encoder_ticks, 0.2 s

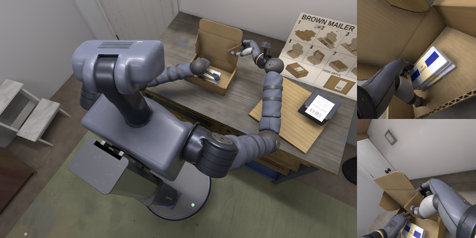R joints 39 28 -25 86 85 -52 31, 627 -79 993, -11 92 -38, 99 12 2, 26, tips 13 26 124, 21 68 125, 4 68 125, -12 66 122, -28 66 109. L joints 41 13 -58 95 2 -95 47, 559 63 815, 3 28 -96, -100 2 -3, 87, tips 10 5 124, 19 -99 125, 4 -96 125, -13 -97 121, -27 -96 107. Torso joints 670. Base. Camera -80 -258 1722, 32 29 -90, 49 -86 -11
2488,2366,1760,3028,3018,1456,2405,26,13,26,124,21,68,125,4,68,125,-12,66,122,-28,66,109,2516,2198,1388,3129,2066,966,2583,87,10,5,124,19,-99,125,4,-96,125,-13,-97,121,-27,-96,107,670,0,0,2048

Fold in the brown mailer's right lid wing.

2494,2361,1758,3021,3017,1456,2405,9,16,37,122,21,62,124,4,64,124,-12,65,122,-28,64,109,2505,2206,1383,3119,2063,983,2587,84,15,2,125,21,-97,125,4,-95,125,-13,-97,121,-27,-97,106,670,0,0,2048
